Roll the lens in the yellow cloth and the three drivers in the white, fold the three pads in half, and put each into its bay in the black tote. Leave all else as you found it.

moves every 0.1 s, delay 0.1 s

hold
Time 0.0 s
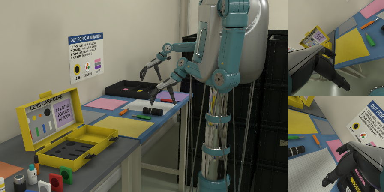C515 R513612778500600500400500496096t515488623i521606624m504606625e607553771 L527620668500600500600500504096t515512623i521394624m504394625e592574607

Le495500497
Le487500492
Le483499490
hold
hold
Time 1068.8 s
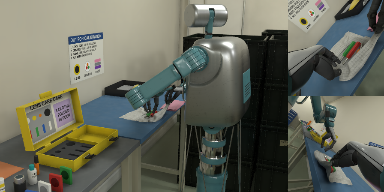C515 R539641743451578461431438462000t515542626i523550626m504546625e632586804 L513645710502600504577501436017t512470622i524437628m504438626e495603628

R496498502 L498497506499501495500t501501501i498499498
R496498502501500500500 L498497507499501495500t501502501i499499499m500497500
R495499502502501500500 L498497508499501494500i499499499
R495499502502501499500 L498497508498501494500t501502501i499498499m501497500
R495498501502501499500 L498497508498501494500t501501501
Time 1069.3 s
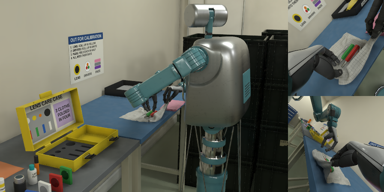C515 R537641744451579463430439462000t515542626i523550626m504546625e632586804 L512643714513599501575491435022t514472624i522434626m504435626e494601630

R494498502502501499500 L498498508498501494500t501502501i500498500m500498500
R495499502502501499500 L498498508498501494500i500499500
R495499502502501499500 L498498507498501494500t501502500i500498500m500499500
R495499502502501499500 L498498507498501494500i500499500m500499500
R495498501502501500500 L498498507499500495500i500499500m500499500
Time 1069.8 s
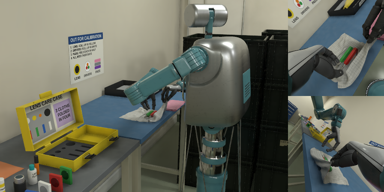C515 R534640745453581467428442461000t515542626i523550626m504546625e631587804 L512642718524597497572480434027t515474625i521432625m504432625e493599634

R496498501502501500500 L498499506499500496500t500501500i500499500m500499500
R496499501 L499499505499500496500m500499500
R497500501501501499500 L499499504499500497500
R498500501 L499500503499500497500
R499500501501500500500
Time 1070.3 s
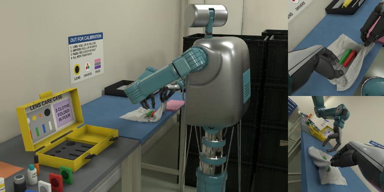C515 R532640746453583470427444460000t515542626i523550626m504546625e631589803 L511641721531595495571473434029t515475624i521431625m504431625e493599637

hold
hold
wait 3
L501501500498499500500
L502503500495498499500t500501500i500499500m500499500
L502504500493497498500
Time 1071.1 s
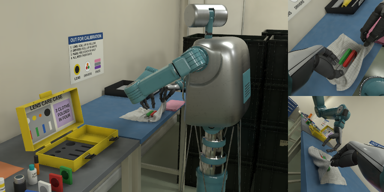C515 R532639746453583470427444460000t515542626i523550626m504546625e630589803 L511642721532594494571472435030t515475624i521431625m504431625e493599638

L502504499493496497500e500496511
L504504499493496497500
L504505498492496497500
L504506498492497496500
L504506499493497496500
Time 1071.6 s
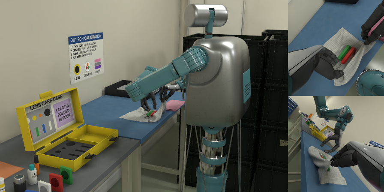C515 R532639746453583470427444460000t515542626i523550626m504546625e630589803 L513644720538591483573460445031t515476624i521430625m504430625e494598644

L504505499494497497500
L504505499494498497500
L504505499495499497500
L504505499495499496500
L503505499496499497500
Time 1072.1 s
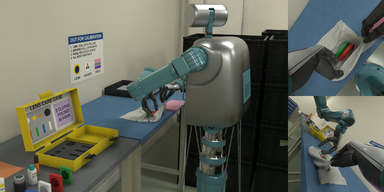C515 R532639746453583470427444460000t515542626i523550626m504546625e630589803 L516646719544586475572449453031t515476624i521430625m504430625e495598648

L504504499497499497500
L504503499497499498500
L504502499498499498500
L504502498499500499500
L505501497
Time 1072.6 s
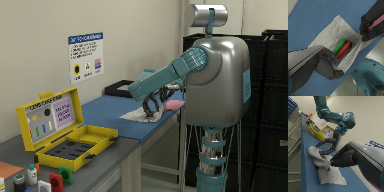C515 R532639746453583470427444460000t515542626i523550626m504546625e630589803 L518648718549582471570443458031t515476624i521430625m504430625e497599650

L506500497
L506500497
L505501498
L505501498
L504500498
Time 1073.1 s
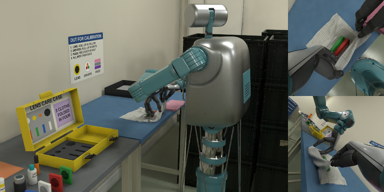C515 R532639746453583470427444460000t515542626i523550626m504546625e630589803 L521649717549582470570443458031t515476624i521430625m504430625e497600649

L502500498
L501499498
L501499498t500499500m500501500
L500498497i500501500
L499498497t500498500i500502500m500502500
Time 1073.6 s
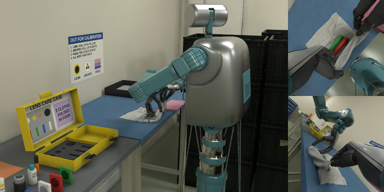C515 R532639746453583470427444460000t515542626i523550626m504546625e630589803 L522648716549582470570443458031t515476624i521430625m504430625e497601649

L499498497t500496499i500503499
L499497497t500492498i500504499m500503499
L499497497t500499500i500501500m500501500
L499498498t500497500i500502500m500501500
Lt500497500i500503500m500502500
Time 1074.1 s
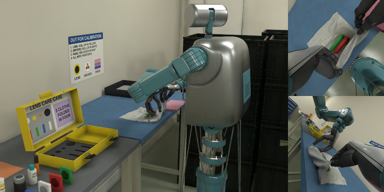C515 R532639746453583470427444460000t515542626i523550626m504546625e630589803 L522647714549582470570443458022t515470623i521434625m504433625e496600647

Lt500503501i500499501m499500500
Lm500499500
hold
hold
L502500499501500501500
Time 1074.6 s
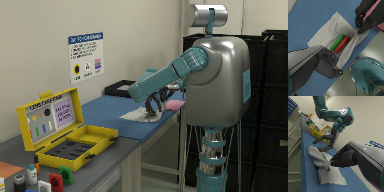C515 R532639746453583470427444460000t515542626i523550626m504546625e630589803 L521647714549582470570443458026t515473625i521433626m504433625e496600647

L503500499501500502500
L504501499502500503500
L504501500502500504500t500499500i500501500m500501500
L504500500502500504500
L504500500502500504500
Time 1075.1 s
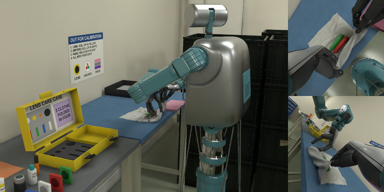C515 R532639746453583470427444460000t515542626i523550626m504546625e630589803 L523647714546585472572447456026t515474625i521433626m504433625e497601646

L504501499502500504500
L503501500502500503500t500499500i500502500
L501500500502500503500i500501500m500502500
L500500500502500503500t500497500i500503500m500503500
L499501501502500504500t500496499i500503499m500501500
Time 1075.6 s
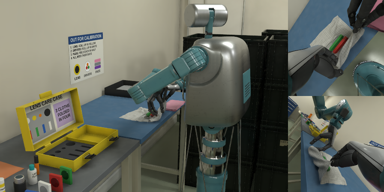C515 R532639746453583470427444460000t515542626i523550626m504546625e630589803 L524648714540588476576453454023t515472625i521435626m504434625e497601646

L499502501502500504500t500491498i500507498m500502499
L499501501503500503500t500496500i500504500m500504500
L499501501502500503500t500496499i500503500m500502500
L498501501502500503500t500502501i500499501
L498501501502500503500t500498500i500504500m500505500
